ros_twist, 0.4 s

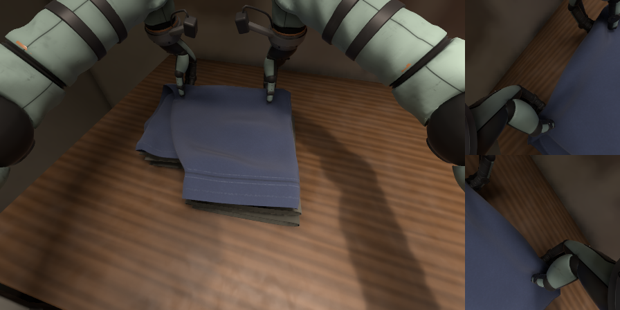R 711 -82 821, -43 4 -90, 90 -10 -43, 10, tips 12 29 104, 17 51 105, 3 51 105. L 736 111 821, -35 12 -93, -88 29 37, 12, tips 13 -27 105, 17 -51 105, 3 -52 105. Base. Head 0 23. Camera 333 0 1080, 63 0 -78, 0 -100 0

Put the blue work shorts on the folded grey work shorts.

right_twist: {linear: {x: 0.008, y: -0.002, z: -0.004}, angular: {x: -0.01, y: -0.09, z: 0.00}}
right_gripper: {position: 0.025}
right_thumb: {thumb_x: 0.001, thumb_y: -0.017, thumb_z: 0.001}
right_index: {index_x: 0.001, index_y: 0.014, index_z: 0.001}
right_middle: {middle_x: 0.001, middle_y: 0.010, middle_z: 0.001}
left_twist: {linear: {x: 0.010, y: 0.000, z: -0.004}, angular: {x: -0.03, y: -0.07, z: 0.00}}
left_gripper: {position: 0.023}
left_thumb: {thumb_x: -0.001, thumb_y: 0.007, thumb_z: 0.000}
left_index: {index_x: -0.003, index_y: -0.014, index_z: 0.000}
left_middle: {middle_x: 0.000, middle_y: -0.014, middle_z: 0.000}
cmd_vel: {linear: {x: 0.000, y: 0.000}, angular: {z: 0.000}}
head: {pan: 0.00, tilt: 0.00}
